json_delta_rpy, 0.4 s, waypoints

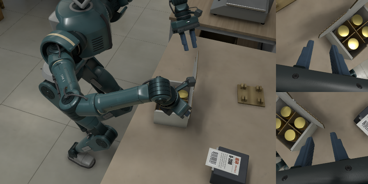R 586 -296 219, 28 50 -82, 87 -49 0, 34. L 516 61 219, 44 -36 -82, -62 -78 0, 34. Base. Camera 688 -973 1001, -26 64 -72, 92 38 1

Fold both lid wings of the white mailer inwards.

{"right": {"position": {"x": 16.3, "y": 31.2, "z": -45.5}, "rotation": {"roll": 0.0, "pitch": 0.1, "yaw": 0.8}}, "left": {"position": {"x": 22.7, "y": -19.6, "z": -46.2}, "rotation": {"roll": 0.3, "pitch": -0.3, "yaw": 0.1}}, "base": {"forward": 0.2, "left": -0.2, "turn_left": 0.0}}
